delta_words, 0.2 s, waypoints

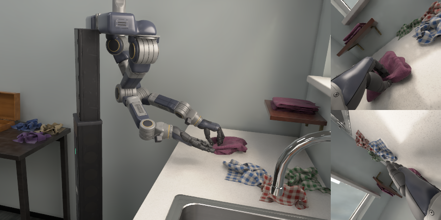R 179 367 1129, 83 -56 1, 56 83 0, 30, tips 55 103 75, 27 144 97, 4 153 102, -18 145 98, -40 123 85. L 275 511 1329, 35 94 -6, -92 35 17, 7, tips 15 -33 125, 21 -56 126, 4 -56 125, -13 -51 122, -28 -54 109. Base. Camera 1442, 1 25 97, 100 -5 0

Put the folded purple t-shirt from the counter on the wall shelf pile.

R right 0 open 1t500500500i500499500m500500500r500500500l500499500 L right 2 down 2 tipright 1 close 7t500493500i500508498m500505500r500504500l501505500 B500500500
